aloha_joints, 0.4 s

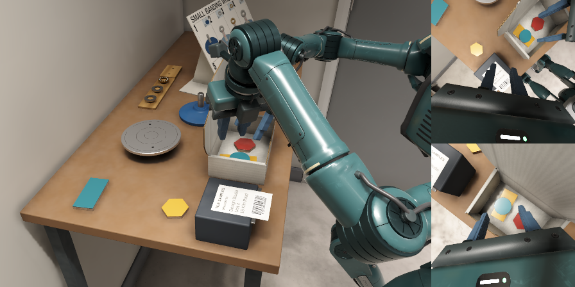R joints 85 20 -73 95 -105 80 24, 515 25 104, 32 34 -88, 75 -66 1, 63. L joints 94 43 -61 85 -85 103 -11, 523 209 216, 18 -27 -95, -83 -55 0, 30. Torso joints 301. Base. Camera 421 780 609, 19 -79 -59, -97 -24 1
[1.643, 0.744, -1.062, 1.490, -1.486, 1.806, -0.196, 0.28, 1.489, 0.353, -1.275, 1.653, -1.839, 1.402, 0.420, 0.58, 0.301, 0.000, 0.000, 0.000]

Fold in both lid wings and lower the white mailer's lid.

[1.743, 0.587, -1.210, 1.264, -1.465, 1.826, -0.461, 0.28, 1.613, 0.468, -1.193, 1.601, -1.629, 1.550, 0.177, 0.28, 0.305, 0.000, 0.000, 0.000]
